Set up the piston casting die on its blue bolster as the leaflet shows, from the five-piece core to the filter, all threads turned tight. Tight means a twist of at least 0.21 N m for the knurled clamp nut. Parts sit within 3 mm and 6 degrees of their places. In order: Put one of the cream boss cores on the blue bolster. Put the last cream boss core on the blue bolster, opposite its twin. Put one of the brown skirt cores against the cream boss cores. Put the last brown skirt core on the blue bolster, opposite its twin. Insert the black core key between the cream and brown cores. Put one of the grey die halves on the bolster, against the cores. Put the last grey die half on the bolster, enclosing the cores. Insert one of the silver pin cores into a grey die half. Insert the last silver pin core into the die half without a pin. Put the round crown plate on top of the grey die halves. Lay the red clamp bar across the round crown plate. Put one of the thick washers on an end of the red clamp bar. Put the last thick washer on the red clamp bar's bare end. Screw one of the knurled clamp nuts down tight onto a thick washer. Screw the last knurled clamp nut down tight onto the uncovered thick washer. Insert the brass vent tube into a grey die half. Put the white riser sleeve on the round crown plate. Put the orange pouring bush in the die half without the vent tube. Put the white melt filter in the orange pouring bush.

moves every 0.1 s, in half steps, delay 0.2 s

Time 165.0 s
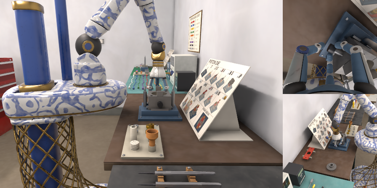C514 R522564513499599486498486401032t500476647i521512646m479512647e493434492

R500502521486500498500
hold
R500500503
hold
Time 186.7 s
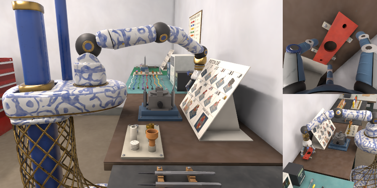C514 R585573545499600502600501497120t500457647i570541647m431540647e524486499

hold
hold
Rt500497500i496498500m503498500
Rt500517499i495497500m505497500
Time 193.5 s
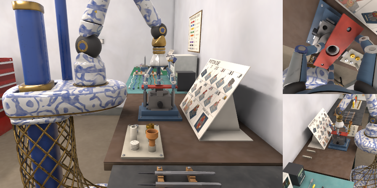C514 R522547488501600497498497400100t500477645i562542645m437543645e473422472

R500508500
R500506500
R500506500
R499508502
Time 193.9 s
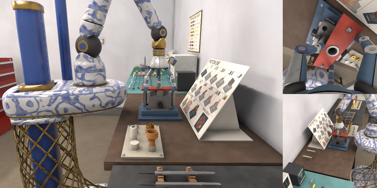C514 R522550488501600497498497400100t500477645i562542645m437543645e476423472

R499506502
hold
hold
Rt500494504i506504500m493504499
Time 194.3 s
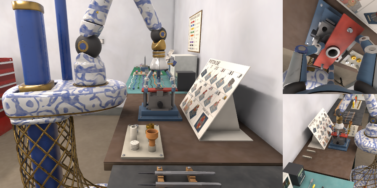C514 R522551488502600497498497400100t500477645i562543645m437543645e476423473

Rt500491505m492504498
Rt500488506i507503499m491505498
Rt500487505i509504497m491505497
R500508500t500488503i505502498m495503498
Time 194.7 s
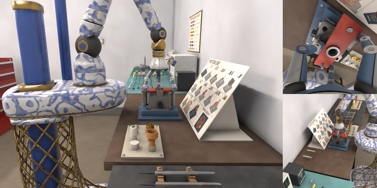C514 R522550488502600498498498400112t500474647i568546645m430547644e476423472

Rt500490501i502501499m499500500
Rt500493498
R500508503499500502500t500495497i499499501m502499501
Rt500496496i499500500
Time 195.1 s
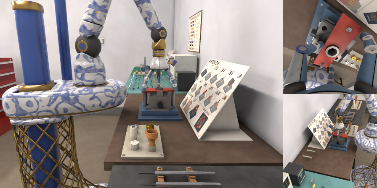C514 R522551488502600498498498400119t500473647i572548643m426549643e476423472

Rt500501496
Rt500506496
Rt500509498
R500498500t500493506i495490503m506490503
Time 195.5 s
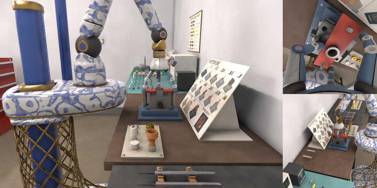C514 R522551488501600498498498400115t500476640i571548643m427549643e477423472

R498484499t500488506i490487503m511487503
R500466497i487487503m513487503
R498452490500502500500i488491501m512490501
R497450476500504500500t500498501i489493500m512493500
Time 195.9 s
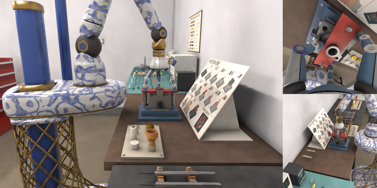C514 R521548488501600498498498400102t500468646i562536646m436537646e474422472

R494464449500510500500i490494500m511494500
R491484426500516500500i489494500m511494500
R488496407502524501500i489494500m511493500
R487498399500530503500i489494500m511494500
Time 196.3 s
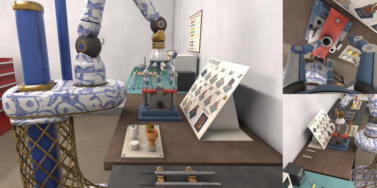C514 R520541478501600498491498400083t500466647i549528647m450529646e465419472

R486500395500532503500i490494500m511494500
R486504395499532502500i490494500m511494500
R486516398500534500500i490494500m510494500
R486532403500534500500i490494500m510494500
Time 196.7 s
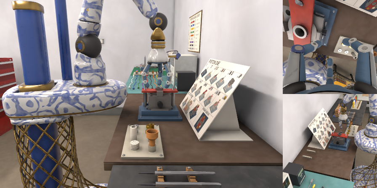C514 R517541457500600499469499405063t500466647i537521647m463522646e463419467

R490556417499532502500i490494500m510494500
R493576435497530500500i490494500m510494500
R496588459497526500500t500505499i498499499m502499499e564538444
R496588480498520499500t500508498i496498498m503498498
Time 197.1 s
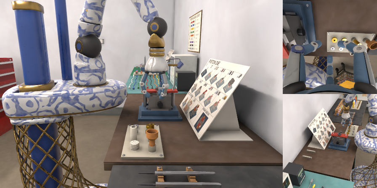C514 R515552440499600501448500415045t500466647i525514647m475515646e472423458

R498572493t500504500i498499500m503498500
R500550500498504499500t500503501m502499501
R500526503t500502501m502499501
Rt500499500m499500500
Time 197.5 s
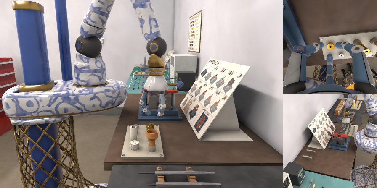C514 R515566437500600501440500420036t500472646i522513646m478513646e483431450

Rt500504499i495497499m505497499
R500500500t500502500i499500500m501500500
Rt500503499i497498499m503499499 B499500500
Rt500500501i502501501m499501501 B491503500
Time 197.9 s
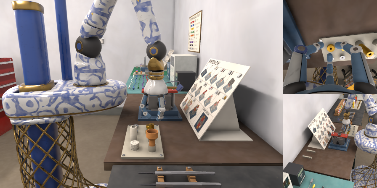C514 R515568437500600500440500420030t500475646i519511646m480511646e484431450

B478507500
Rt500500501 B465511500
B460513500
B464512500
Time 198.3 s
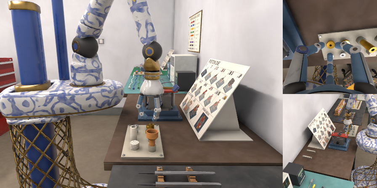C514 R506568438500600500440500420032t500475647i521512647m479512647e475431450

B475508500
hold
hold
hold
